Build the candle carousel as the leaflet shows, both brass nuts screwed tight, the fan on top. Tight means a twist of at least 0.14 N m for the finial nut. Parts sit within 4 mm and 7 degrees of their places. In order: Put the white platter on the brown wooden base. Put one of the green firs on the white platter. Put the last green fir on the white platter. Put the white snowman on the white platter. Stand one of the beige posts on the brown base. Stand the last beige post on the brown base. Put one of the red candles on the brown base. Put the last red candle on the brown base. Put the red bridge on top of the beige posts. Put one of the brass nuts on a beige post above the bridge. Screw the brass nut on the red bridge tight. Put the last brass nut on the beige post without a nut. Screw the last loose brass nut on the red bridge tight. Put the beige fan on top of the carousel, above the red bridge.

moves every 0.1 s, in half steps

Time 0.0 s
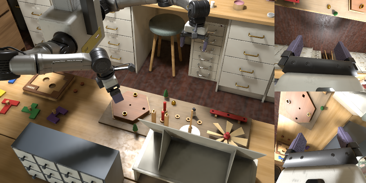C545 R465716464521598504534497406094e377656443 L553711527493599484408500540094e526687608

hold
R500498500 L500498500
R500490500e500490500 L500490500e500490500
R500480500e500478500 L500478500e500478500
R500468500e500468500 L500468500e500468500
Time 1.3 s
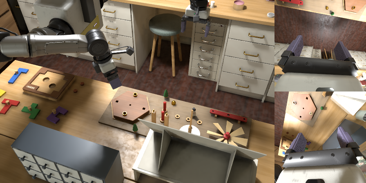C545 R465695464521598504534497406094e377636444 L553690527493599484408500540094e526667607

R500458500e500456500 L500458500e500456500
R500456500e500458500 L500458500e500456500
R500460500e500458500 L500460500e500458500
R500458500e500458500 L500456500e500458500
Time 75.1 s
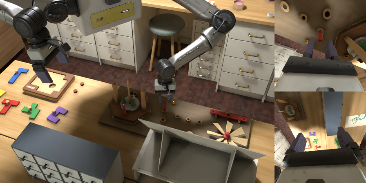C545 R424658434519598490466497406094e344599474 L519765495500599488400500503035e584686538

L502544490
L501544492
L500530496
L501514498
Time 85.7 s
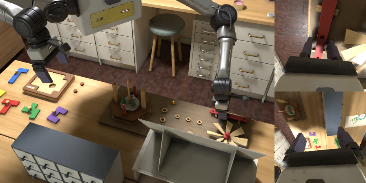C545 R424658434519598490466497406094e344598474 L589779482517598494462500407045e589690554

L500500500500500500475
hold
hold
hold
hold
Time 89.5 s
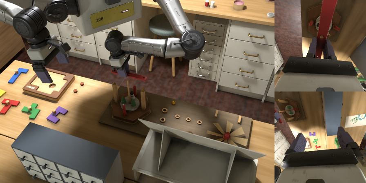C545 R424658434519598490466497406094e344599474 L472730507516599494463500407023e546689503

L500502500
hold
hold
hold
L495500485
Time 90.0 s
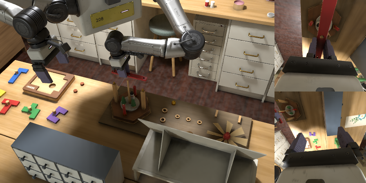C545 R424658434519598490466497406094e343599474 L472731507516599494463500407023e546689503

L489502472
L489502472498500499500
L493502485
L497504492
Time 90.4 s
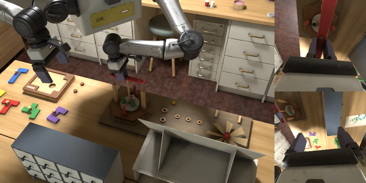C545 R424658434519598490466497406094e344599474 L470731503516598493463500407023e544688502

L499506497
L500506500
L502506501
L500506500
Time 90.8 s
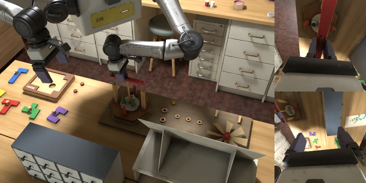C545 R424658434519598490466497406094e344599474 L470732502516598493463500407023e544689502

L500510500
L500518500
L500526500
L499530502
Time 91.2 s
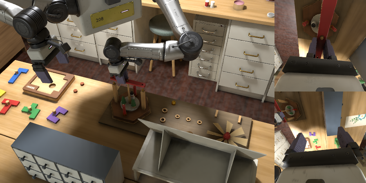C545 R424658434519598490466497406094e344599474 L470736502516598493463500407023e544690503

L500530500
L500524500
L500516500
L500510500
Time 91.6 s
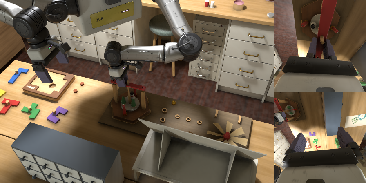C545 R424658434519598490466497406094e344599474 L470741502516598493463500407023e544693505

L500510500
L500512500
L500514500
L500514500
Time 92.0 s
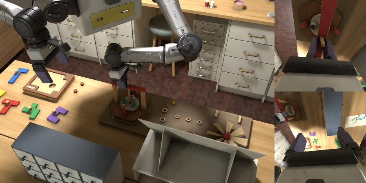C545 R424658434519598490466497406094e344599474 L470744502516598493463500407023e544694505

L500514500
hold
L500504500
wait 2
L500504500500500500517
hold
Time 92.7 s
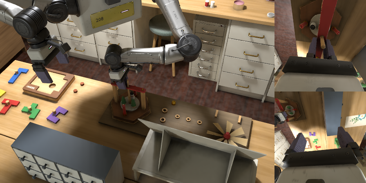C545 R424658434519598490466497406094e344599474 L470745502516598493463500407023e544695506

hold
hold
hold
hold
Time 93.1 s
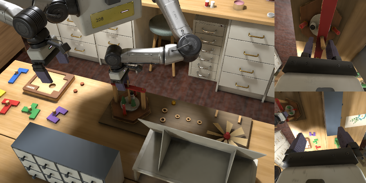C545 R424658434519598490466497406094e343599474 L470746502516598493463500407040e544695506

L500486500500502500500
L500458500502506501500e501474485
L507438498504516501500
L524436494506526502500
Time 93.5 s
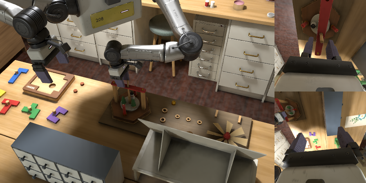C545 R424658434519598490466497406094e343599474 L471738502515599494458501409040e545690504

L539444493506534500500
L548454490506536500500
L552468492507536503500
L558486494507536503500
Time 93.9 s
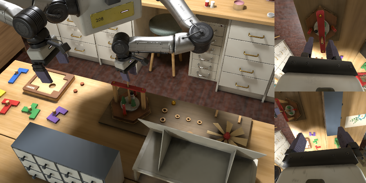C545 R424658434519598490466497406094e343599474 L480728501513599495437504423040e556680505

L560502499507536503500
L561520504506536502500
L564532507506538502500
L567542508506538502500e560486550
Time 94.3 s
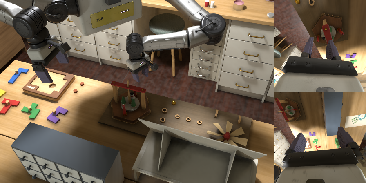C545 R424658434519598490466497406094e343599474 L493731501510599496418506443040e569676513

L570546507505536504500e557486553
L568550506505536504500
L567554508503536503500
L566556508503538503500
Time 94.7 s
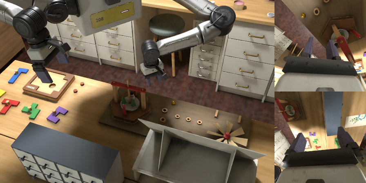C545 R424658434519598490466497406094e343599474 L507742502506600497406505467040e580674525

L566560508503538503500
L564560505503536503500e529494543
L562562506503536503500
L560562505503538503500
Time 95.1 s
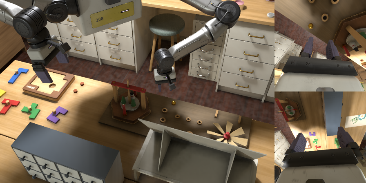C545 R424658434519598490466497406094e343598474 L521755504503600499400503493040e587673534

L553566507503538503500
L547566505502536505500
L533556504501528503500e502508507
L516538502
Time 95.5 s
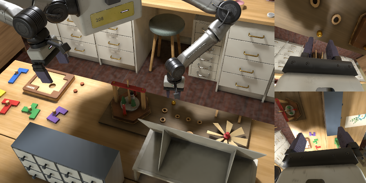C545 R424658434519598490466497406094e343599474 L531768505500600500402500519040e589675538

L503520499500504500500
L500510500
L500506500
hold
